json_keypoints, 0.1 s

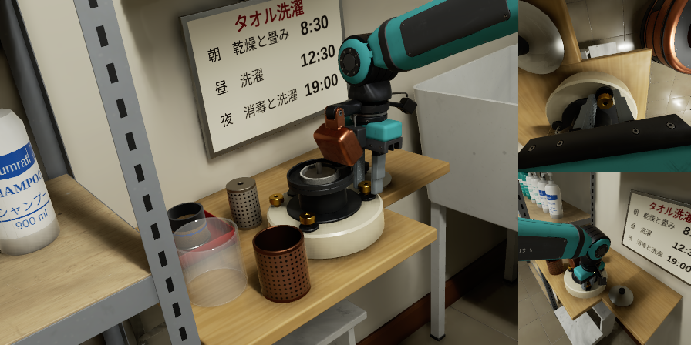R 658 -6 75, 0 14 -99, -100 2 0, 31. Camera 59 667 518, 74 -54 -40, -64 -75 -16
{"arm": {"points": [658.0, -22.9, 193.7, 683.6, -6.9, 74.8, 632.8, -5.9, 74.8]}}

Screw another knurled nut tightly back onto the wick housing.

{"arm": {"points": [663.1, -22.6, 194.4, 677.1, -2.8, 75.5, 642.0, -10.2, 75.6]}}
